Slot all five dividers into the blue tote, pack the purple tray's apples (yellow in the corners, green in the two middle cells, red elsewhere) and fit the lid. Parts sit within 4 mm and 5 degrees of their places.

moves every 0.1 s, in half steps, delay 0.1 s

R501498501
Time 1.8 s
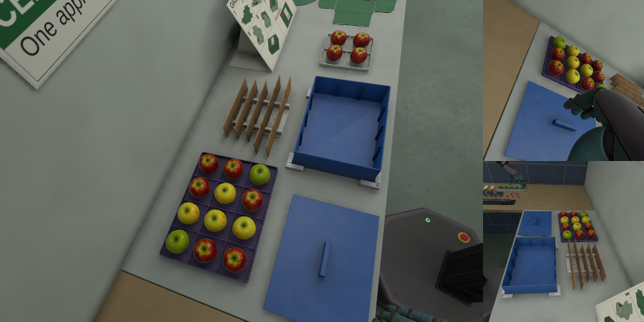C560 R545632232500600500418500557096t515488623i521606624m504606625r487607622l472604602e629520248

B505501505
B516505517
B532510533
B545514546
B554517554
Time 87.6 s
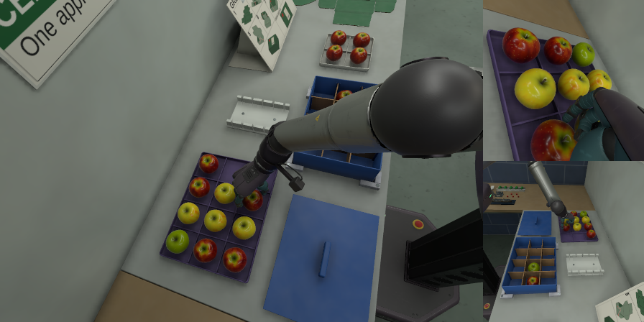C560 R481681320499600499410499457040t515509625i515584626m506544574r490540566l478540559e537559294

Ri500496500m500500501
hold
Rt500501500i500499500
Rt500505500i500494500m500500498r500500499l500500499
Rt501511499i501489499m500500497r500500497l500500497
Rt501513499i501487499m500500497
Rt501514498i501487498m500500497r500500497
Ri501486498m500500497r500500497l501501498
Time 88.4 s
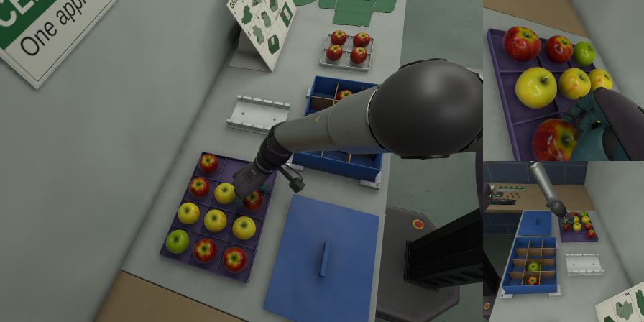C560 R481682320499600499410499457036t515511625i515581626m506544572r490540563l479540557e537559294

Rm500500497l501501498
Rm500500497r500500497l501501498
Ri501487499m500500497l500500498
Rm500500497r500501497l500500498
hold
R501486501m500500497r500501498l500501498
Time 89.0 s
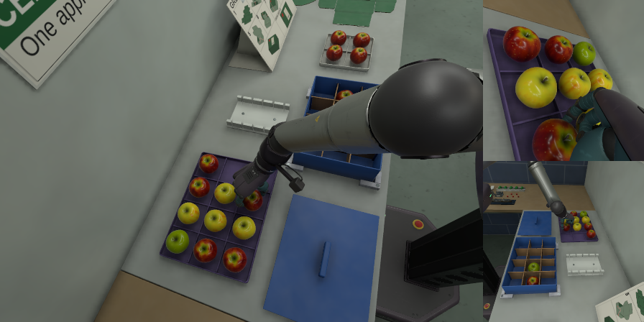C560 R481682320499600499410499457036t515512624i515581625m506544566r490541558l479541553e537559294

R501464501
R507432504
R514400508m500501499r500501499e531426485
R536386521
R561392537
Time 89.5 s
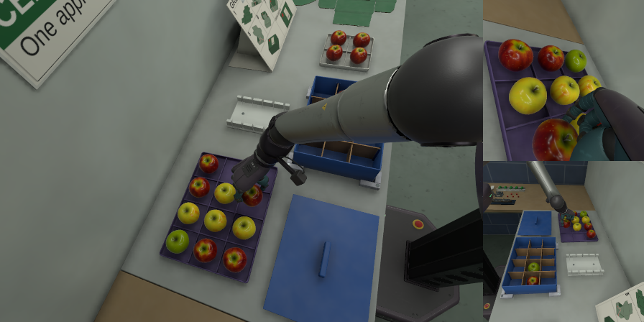C560 R483668321499600499410498457036t515512624i515581625m506545563r490542556l478542551e541549292

R588418555
R608448569
R621474576
R625490578e506482548
R627498579500500500500e502492552
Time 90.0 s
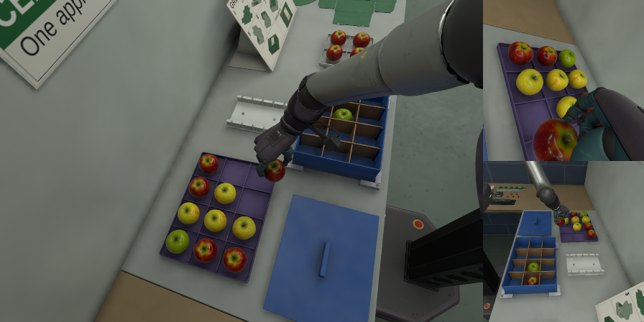C560 R501657332499600499410498457036t515512624i515581625m506545563r490542556l478542551e547538297

R627500579e499500558
R628502580e498504568
R627500579e498508574
R628502580
R627502579
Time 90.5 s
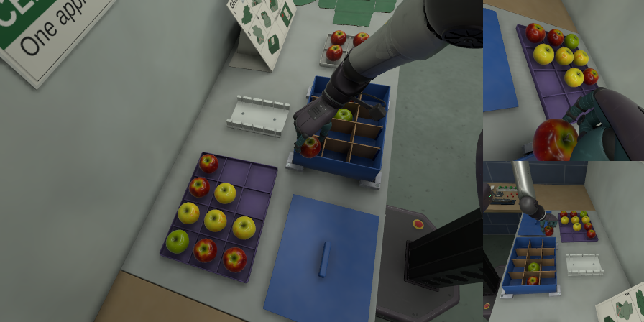C560 R526657349498600499410498457036t515512624i515581625m506545563r490542556l478542551e547537309

R627500579
R628500578
R628500578
R628502578e517534600
R627500579
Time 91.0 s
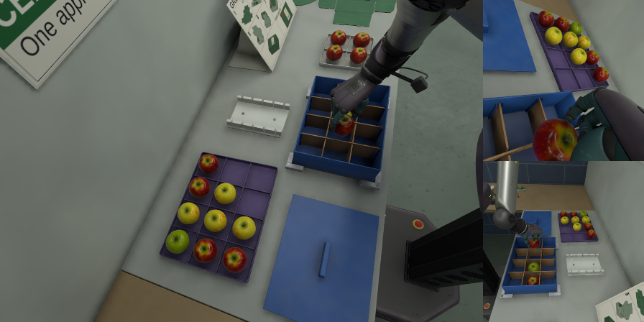C560 R555658367498600499410498457036t515512624i515581625m506545563r490542556l478542551e549542332

R625502578
R614500569
R593500557
R564500537
R534498519
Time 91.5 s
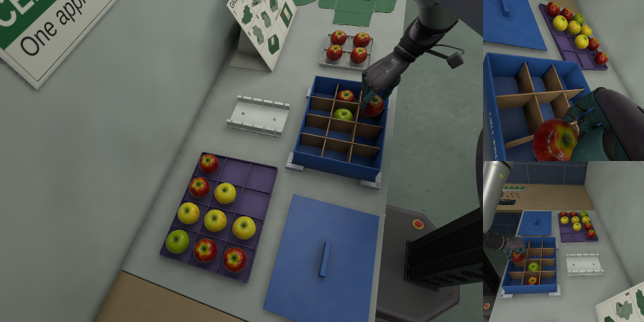C560 R576658380498600499410498457036t515512624i515581625m506545563r490542556l478542551e555548351

R516498507
hold
hold
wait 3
R499500496
hold
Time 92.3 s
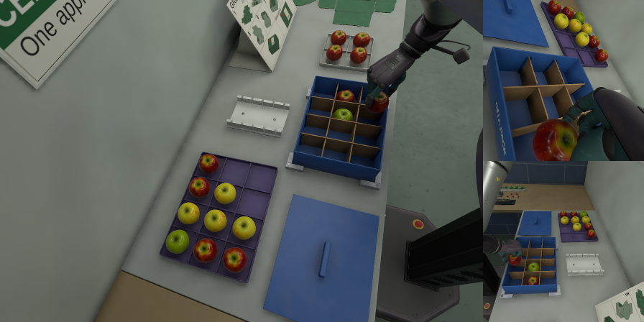C560 R578658381498600499410498457036t515512624i515581625m506545563r490542556l478542551e556549352

hold
hold
hold
R500530497503500494500
R499560496504500490500
R497586494504500490500e475564509
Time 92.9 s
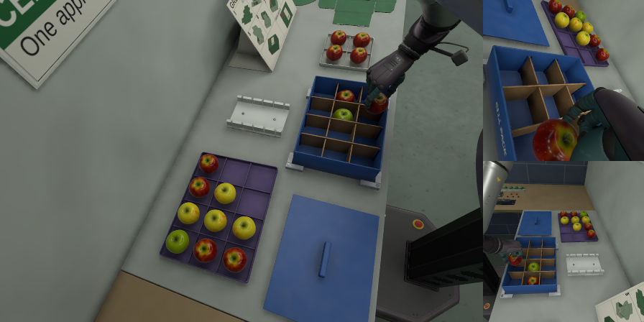C560 R577662381501600500410501457036t515512624i515581625m506545563r490542556l478542551e555551352

R499590496
R503574497
R503554497t500510499i501490499r500501500
R503528500t500503500i500497500
Rt500499500i500501500r500499500
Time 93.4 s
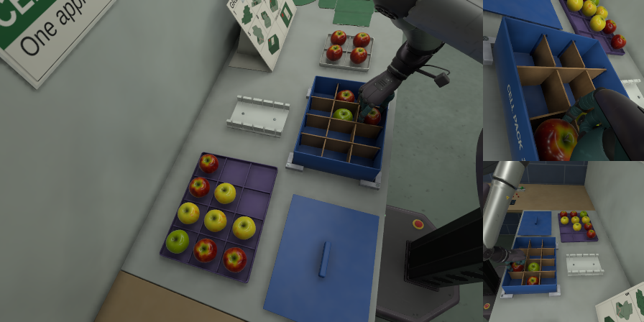C560 R577677381503600501410503457037t515511624i515581625m506545563r490543556l478542551e552562355

Rt500497500i500503500r500499500
R501498499t500498500i500502500
hold
hold
hold
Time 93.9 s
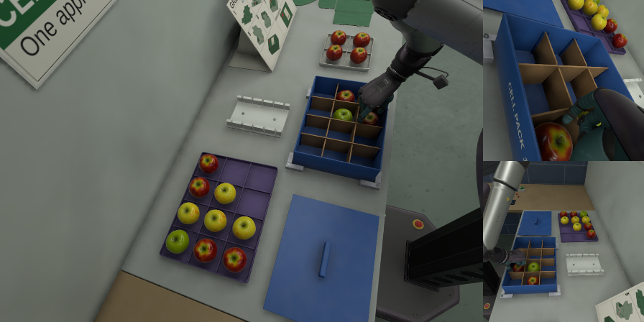C560 R577677381503600501410503457040t515509624i515583626m506545563r490542556l478542551e552562356

R501474499
R497448497t500494500i500506500m500500502r500500501l500499501
R474424486t500495500m500499506r500498503l500498504
R446418472t500497500i500504500r500499506l500499503
R412438456m500500506l501499506
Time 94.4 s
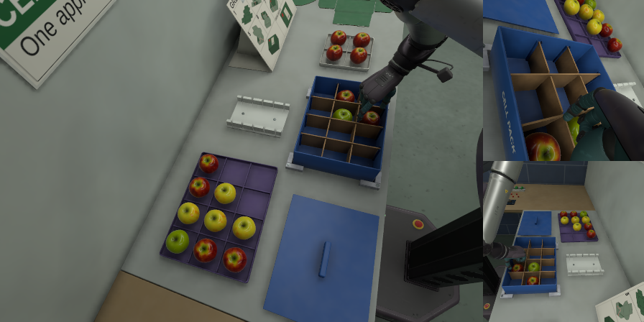C560 R575669380503600501410503457046t515505624i515589626m506544567r491540559l478540554e552557353

R388462446499500501500m500500506r500500503
R373486438r500500502l501499504e468468401
R369496437r500500502l500500502e470478404
R369500437500500503500m500500501l500500501e475482406
R369500437r500500502e482484413
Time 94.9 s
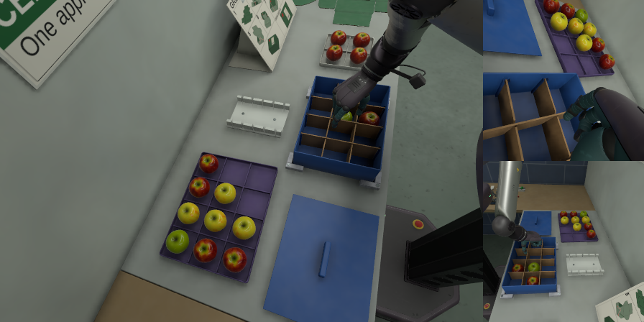C560 R549663367503600501410503457047t515505624i515589626m506544574r491540564l479539559e546545330

R369500437e485486415
R369498437500500503500e488490424
R368500438e489494428
R369500437499500504500e491500435
R368500438
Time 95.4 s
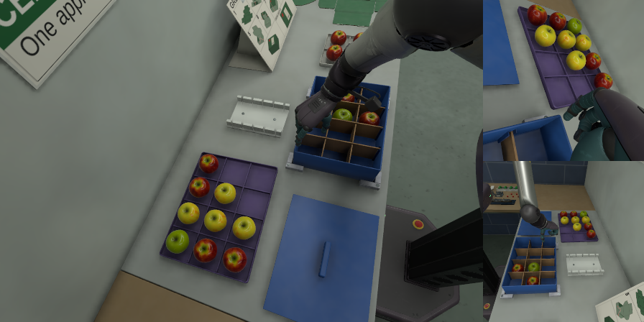C560 R521663354502600501410502457047t515505624i515589626m506544574r491540565l479539559e543543314

R369500437
R368498438
R369500437
R369498439500500503500
R370500438
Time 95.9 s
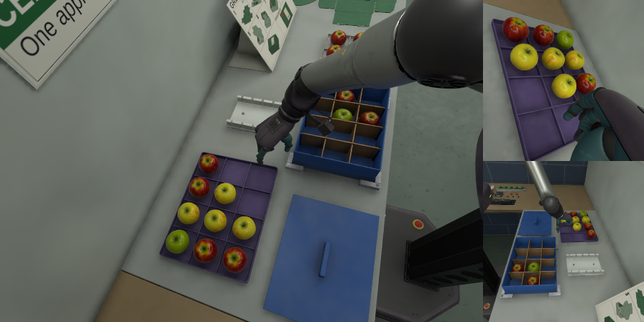C560 R497663343501600500410501457047t515505624i515589626m506544574r491540566l479539559e542545305

R369498439499500504500
R370502438e481546468
R373514441
R386530445
R416546460500500503500
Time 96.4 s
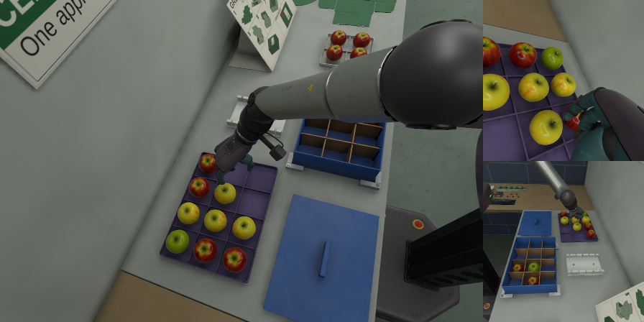C560 R467666329500600500410500457047t515505624i515589626m506544574r491540566l479539559e538556298

R450554477
R480540492
R496522499
hold
hold
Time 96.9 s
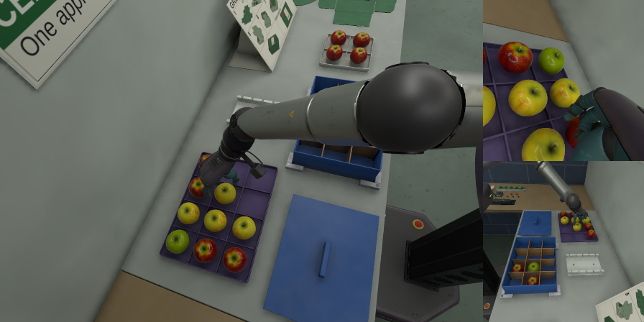C560 R461673325499600500410499457047t515505624i515589626m506544574r491540566l479539559e535564298

hold
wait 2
R504498504
hold
R504496504
hold
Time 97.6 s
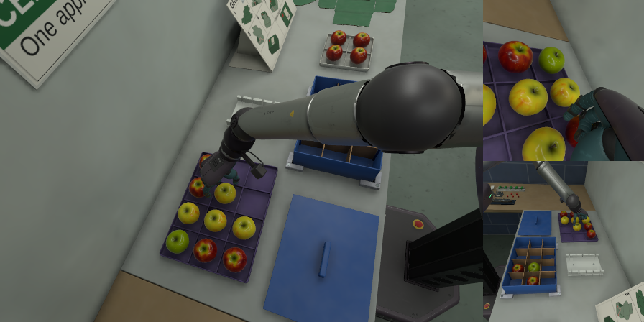C560 R461673326499600500410499457047t515505624i515589626m506544574r491540566l479539559e535564298

hold
hold
R503516503
R504534504t500503500i500497500
R504550504t500505500
R504548504t500503500
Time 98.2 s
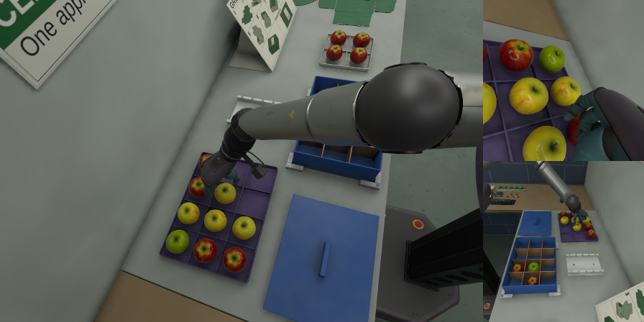C560 R461676326499600500410499457044t515506624i515587626m506544574r491540566l479539559e535567299

R504532501t500505500i500497500
Rt500500501i500501500
Rt500499500i501500500
R503500500t500502500i500499500
Rt500508500i500493500m500500499r499500499l500500499
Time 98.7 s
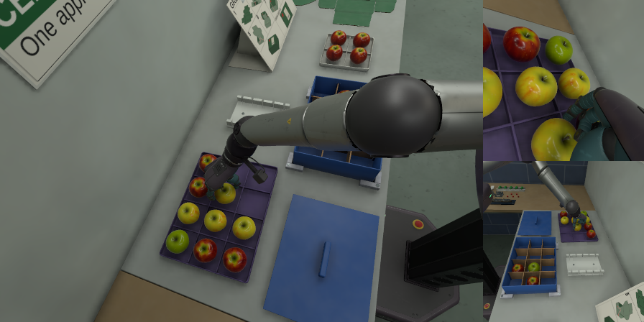C560 R461681326499600500410499457040t515510624i515585626m506544574r491540565l479539559e534570300

Rt501512499i501488499m500500497r500500497l500500497
Rt501513499i501487499r500500497l501500497
Rt500513499i501487499m500500497r500500497
Rt500514499i501487499m500500497r500500497l501501498
Rm500500497l500500498
Rm500500497r500500497l500500498
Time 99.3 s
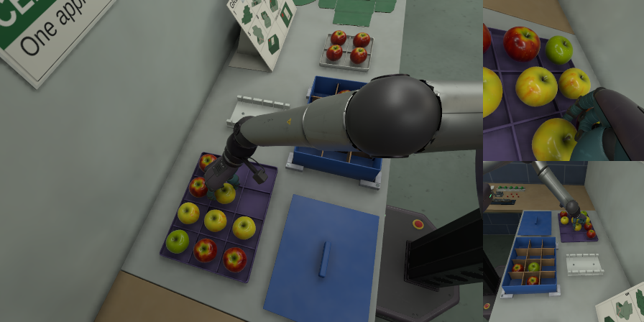C560 R461681326499600500410499457037t515512625i515583625m506544570r490540562l479540556e534570300

Rm500500497l500500498
Rt502513498m500500497r500501497l500501498
hold
R501488501m500500497l500501498
R503466500t501513499m500501498r499501499
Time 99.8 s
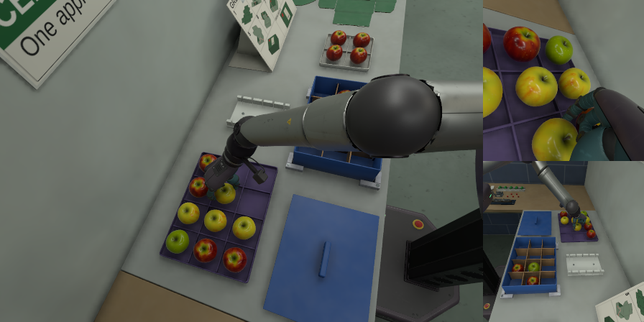C560 R461681326499600500410499457037t515512624i515583625m506544565r491541558l479540553e534570300

R506434503
R511404506
R530390518r500501499l500501499
R554392533
R584414548
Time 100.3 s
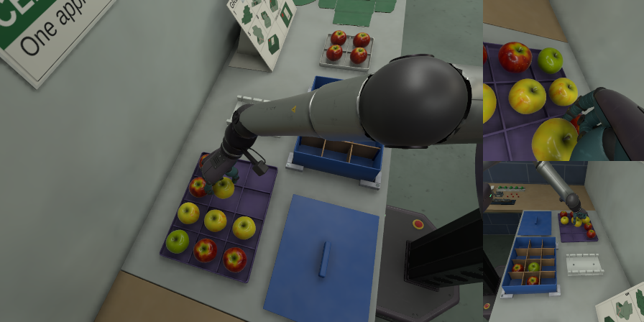C560 R462669327498600500410499457037t515512624i515583625m506545563r490542557l478541551e536560298

R604442562e527434515
R617470569e522450524
R623488572e516464532
R624496573
R625500572
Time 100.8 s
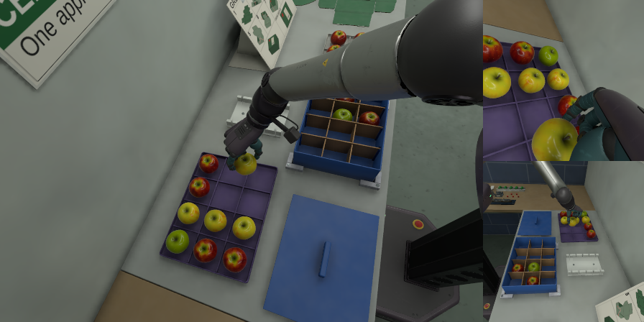C560 R482657339498600500410498457037t515512624i515583625m506545563r490542556l478542551e542546301

R625500572
R625500572
R625500572
R624500573
R625500572e508504564
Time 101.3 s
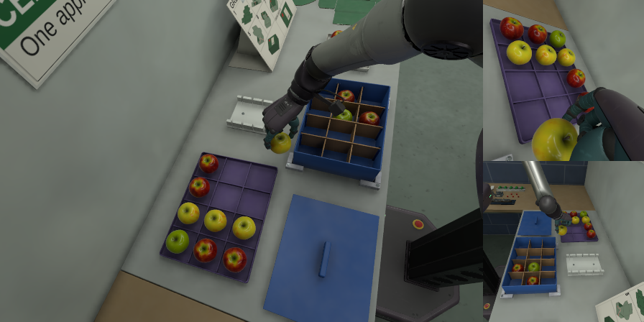C560 R510657355498600500410498457037t515512624i515583625m506545563r490542556l478542551e545541315

R624500573e508508566
R624500571e511512569
R624500571e514514575
R624500571
R625500572
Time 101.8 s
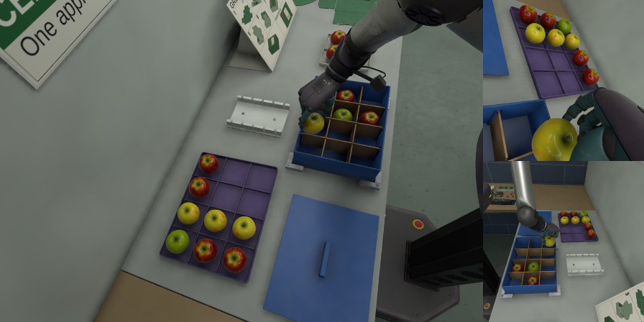C560 R535658370498600500410498457037t515512624i515583625m506545563r490542556l478542551e547543329

R625500572
R625500572
R624500571
R624500571
R624500571
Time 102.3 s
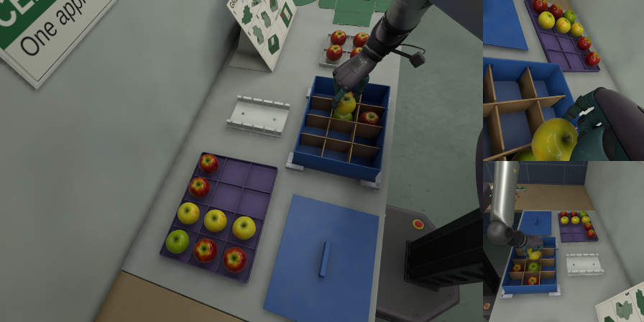C560 R559658385498600499410498457037t515512624i515583625m506545563r490542556l478542551e554547348

R623500569
R610500562e546534576
R591500550
R561500532
R534498517
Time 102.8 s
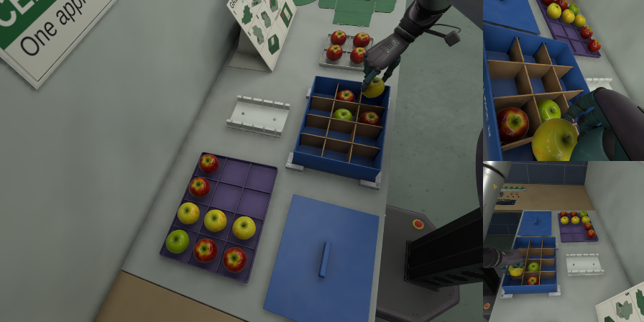C560 R582658398498600499410498457037t515512624i515583625m506545563r490542556l478542551e563553363

hold
hold
hold
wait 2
R501498496500502500500
R500500494
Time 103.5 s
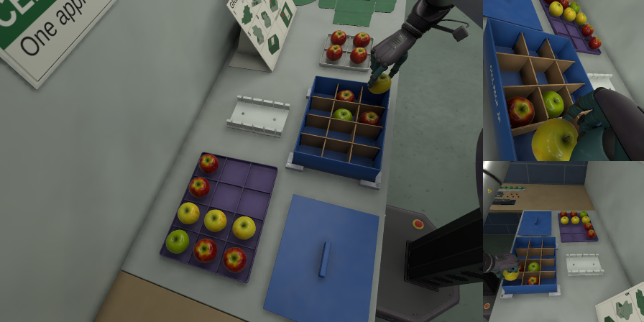C560 R584658400499600499410498457037t515512624i515583625m506545563r490542556l478542551e564553364

hold
hold
R500498497
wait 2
R500530497503498494500
R497564497504498490500
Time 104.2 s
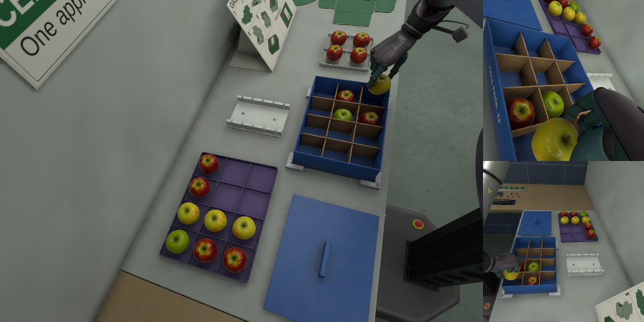C560 R584658399499600499409498458037t515512624i515583625m506545563r490542556l478542551e563553363

R496592496
R497596497503500494500
R500578497
R503556497t500510499i501490499r500501500
R501530499t500503500i500497500r500501500
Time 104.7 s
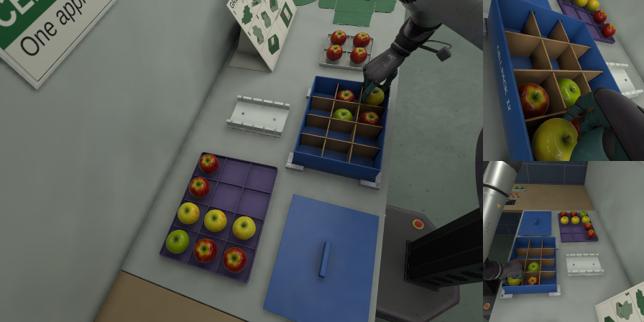C560 R584675399503600501410503457037t515512624i515583625m506545563r490542556l478542551e562565367

R501512499t500499500i500501500r500499500
Rt500498500i500503500r500499500
hold
hold
R501476499
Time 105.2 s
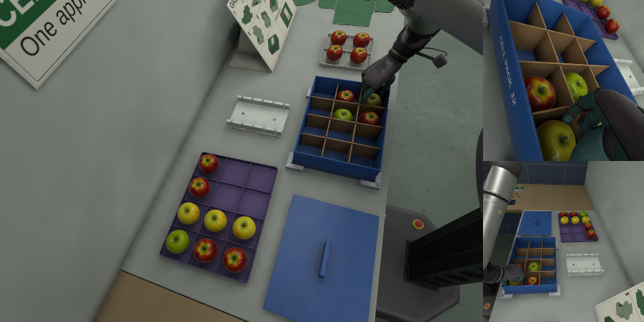C560 R584678399503600501410503457039t516511624i515584625m506545563r490542556l478542550e562566367

R499450496t499493500i500506500m500500501r500500501l500500501
R481422490t499492500i501507500m500499505r500500503l501498503
R457412484t499494500i500502500m500500506r500499503l500499504e474436447
R423428473t500499500m500500506r500499507l501498506
R393454463499500501500t500501500m500500506r500499505
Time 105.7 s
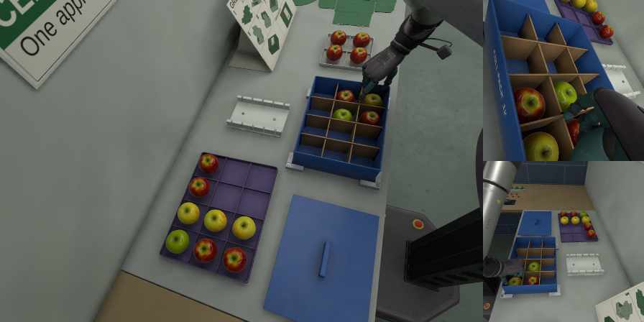C560 R581668399503600502410504457048t515504624i515590625m506544567r490542559l478540553e560558363

R378480456l500500503
R369492454500500503500t500501500m500499503r500500502l500500502
R369498454500500503500r500500502
R368500452m500500501r500500502
R368500452l500500501
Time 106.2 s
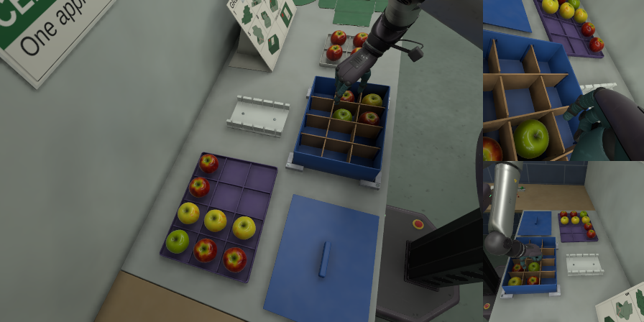C560 R554663389502600501410503457047t515505624i515589625m506543574r490541565l478539559e550550344

R366500454
R366498454500500503500e469500434
R366500454
R366500454
R366500454
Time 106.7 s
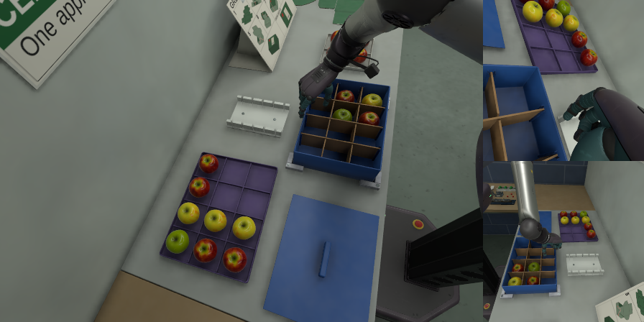C560 R527663380502600501410502457047t515505624i515589625m506544574r490541566l478540559e544550331

R368498455499500501500
R369498454
R369500454500500503500
R368500452500500503500
R368500455
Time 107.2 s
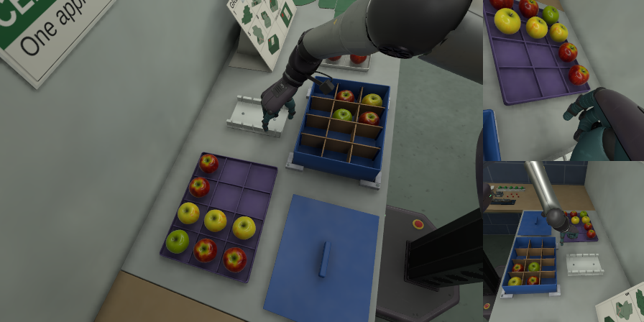C560 R499663370501600500410501457047t515505624i515589625m506544574r490541566l478540559e540553322

R368498455500500503500
R368500455
R368498455499500504500
R368500455
R371502455
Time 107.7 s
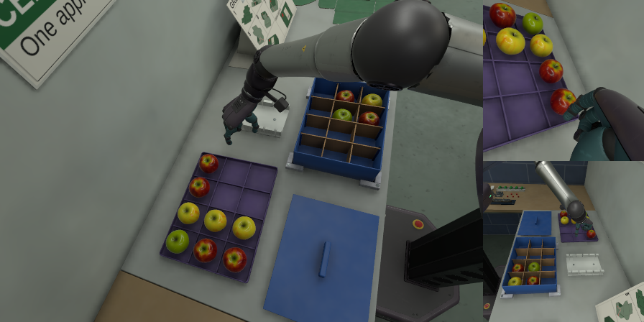C560 R474663362501600500410500457047t515505624i515589625m506544574r490541566l478540559e537560318

R375516456
R388532460500500503500
R419548471
R453552485
R482538493
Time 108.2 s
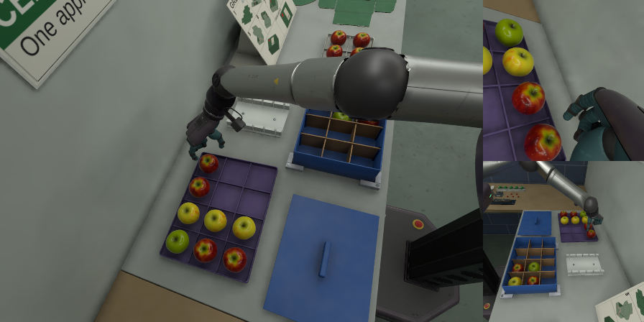C560 R449668353500600500410500457047t515505624i515589625m506544574r490541566l478540559e534577319

R496520499
hold
R503500503
hold
hold
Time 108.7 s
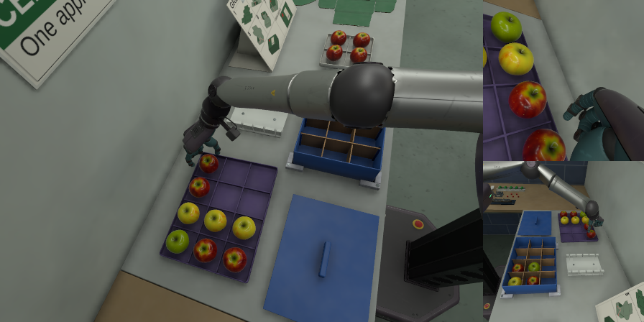C560 R446673352499600500410499457047t515505624i515589625m506544574r490541566l478540559e534582320

R503518503
R504536504t500503500i500496500
R504550504t500504500m500500499
R504548501t500503500m499500500
R503532500t500504500i500496500m500500499
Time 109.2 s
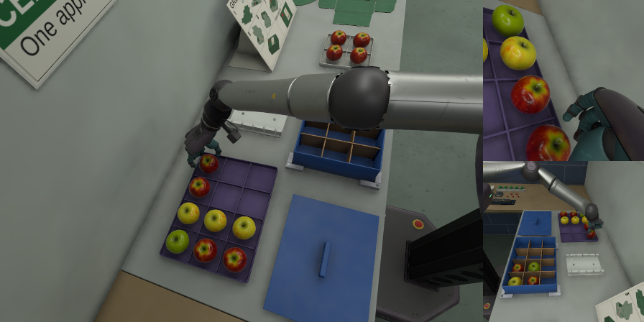C560 R446678353499600500410499457042t515507624i515586625m506544574r490541566l478540559e534588322

Rt500501500i500501500m500500501
Ri500501500
Rt500504500i500495500
Ri500495500
Rt500504500i500495500
Rm500500499
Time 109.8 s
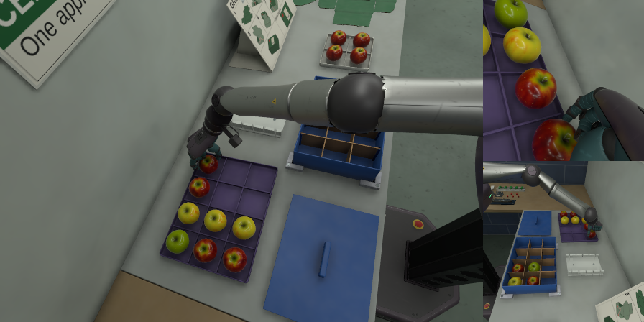C560 R446682353499600500410499457038t515510624i515583625m506544575r490541566l478540559e535590323

Rt501509500i501492500m500500497r500500498l501500498
Rt501513499i501487499r500500497
Rm500500497l501500497
Rt500514499i501487499m500500497r500500497
Ri501486499m500500497r500500497l501500498
Rm500500497l500500498
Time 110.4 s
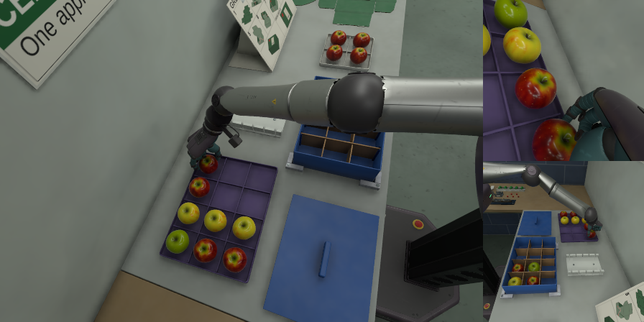C560 R446682353499600500410499457036t515512625i515582626m506544570r490540561l479540556e535590323

Rm500500497r500500497l500500498
hold
Rm500500497r500501497l500501498
hold
Rt501514498m500500497l500501498
R506498503m500501498r499501499
hold
